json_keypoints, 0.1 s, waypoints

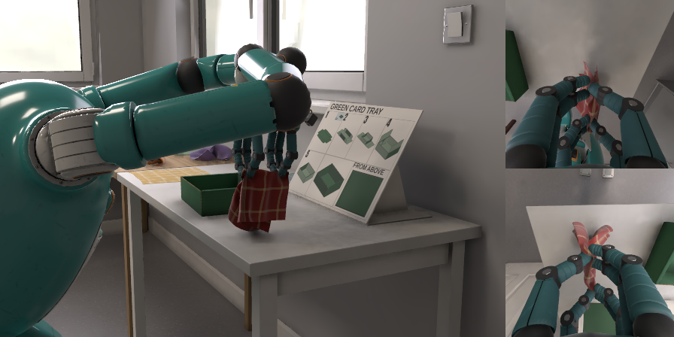R 461 -40 146, -3 0 -100, -11 99 0, 0, tips 0 -6 143, 12 6 145, -12 6 145. L 543 -26 141, -10 -2 -99, 10 -99 1, 0, tips 0 7 143, 12 -8 145, -12 -7 145. Base. Camera 15 -1206 365, 36 92 -17, 93 -36 -1
{"right": {"points": [465.5, -39.9, 265.6, 462.5, -49.7, 145.6, 460.3, -29.8, 145.7], "thumb": [0.0, -6.4, 143.2], "index": [11.5, 6.1, 144.8], "middle": [-11.5, 6.1, 145.0]}, "left": {"points": [554.7, -24.3, 260.4, 543.7, -36.3, 141.1, 541.6, -16.4, 140.9], "thumb": [0.0, 6.9, 143.3], "index": [11.5, -7.7, 145.1], "middle": [-11.5, -6.7, 145.0]}, "base": [0.0, 0.0, 0.000]}

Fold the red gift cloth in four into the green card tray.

{"right": {"points": [474.5, -38.8, 277.3, 459.2, -50.2, 158.4, 457.0, -30.3, 158.5], "thumb": [0.0, 4.0, 138.0], "index": [11.5, -1.6, 141.4], "middle": [-11.5, -2.6, 141.0]}, "left": {"points": [562.5, -22.8, 262.3, 538.7, -36.2, 145.1, 536.7, -16.3, 144.9], "thumb": [0.0, -3.7, 138.2], "index": [11.5, 0.9, 141.0], "middle": [-11.5, 1.0, 141.9]}, "base": [-0.1, -0.1, 0.000]}
